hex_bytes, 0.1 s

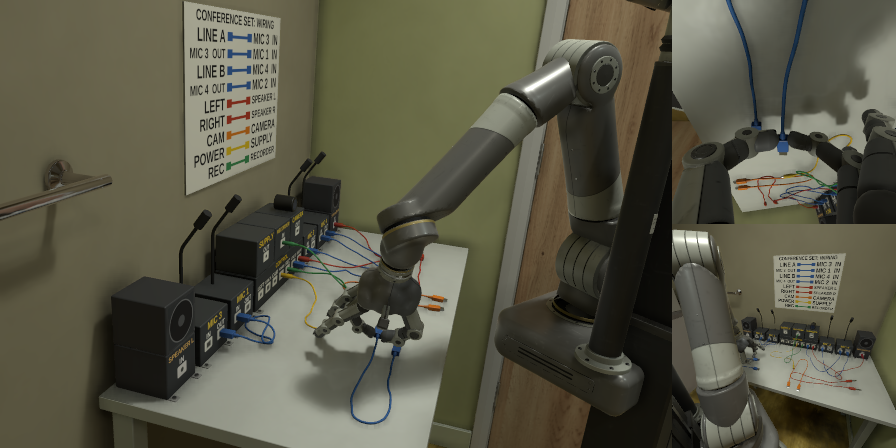R 117 529 964, -7 93 36, -97 -15 20, 10, tips 0 -19 157, 30 107 170, 0 14 160, -30 97 175. Camera 574, 2 30 95, 100 -7 0

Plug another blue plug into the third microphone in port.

800800800800800800FFF8008008008007CA80A8008008008008107F6
